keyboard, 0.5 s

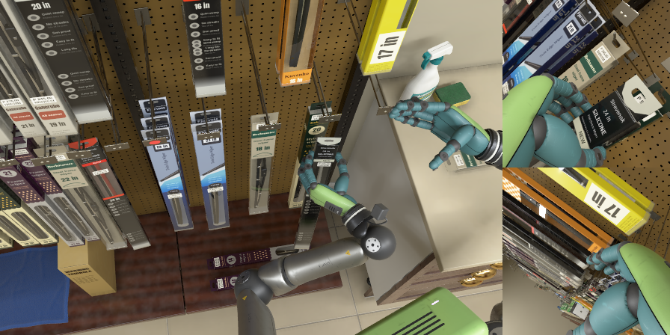R 301 775 440, -89 -17 -43, -42 -10 90, 96, tips 15 -12 123, 21 106 124, 4 106 125, -13 107 122, -28 104 102. L 182 1034 526, 1 5 100, 100 1 -1, 45, tips 16 -17 124, 21 -76 126, 4 -77 125, -12 -76 121, -27 -75 109. Camera 2260, 1 90 44, 100 -2 0

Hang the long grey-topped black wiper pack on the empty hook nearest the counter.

L> d105 f5 w23 e3 x15
